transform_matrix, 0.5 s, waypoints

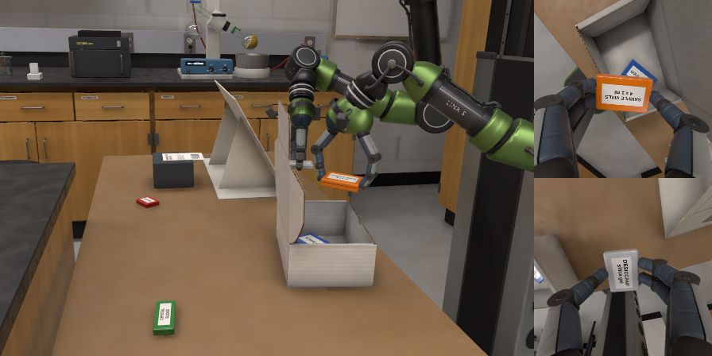R 323 -261 131, 0 0 -100, -40 -92 0, 40, tips 0 -29 145, 12 28 146, -12 28 146. L 361 10 171, 8 7 -99, 67 -74 0, 70, tips 0 44 145, 12 -43 147, -12 -43 147. Base. Camera 887 856 464, -38 -88 -29, -92 39 3
right matrix: 0.915 -0.403 0.001 0.323 -0.403 -0.915 0.003 -0.261 -0.001 -0.003 -1.000 0.131; gripper: 0.040; thumb: 0.000 -0.029 0.145; index: 0.012 0.028 0.146; middle: -0.012 0.028 0.146
left matrix: 0.736 0.672 0.080 0.361 0.668 -0.740 0.071 0.010 0.107 0.001 -0.994 0.171; gripper: 0.070; thumb: 0.000 0.044 0.145; index: 0.012 -0.043 0.147; middle: -0.012 -0.043 0.147
base: 0.000 0.000 0.000

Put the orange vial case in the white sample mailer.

right matrix: 0.915 -0.403 0.001 0.323 -0.403 -0.915 0.002 -0.260 0.000 -0.002 -1.000 0.132; gripper: 0.025; thumb: 0.000 -0.016 0.142; index: 0.012 0.015 0.143; middle: -0.012 0.016 0.143
left matrix: 0.736 0.672 0.080 0.420 0.668 -0.740 0.070 0.048 0.106 0.002 -0.994 0.126; gripper: 0.056; thumb: 0.000 0.028 0.144; index: 0.012 -0.029 0.146; middle: -0.012 -0.029 0.146
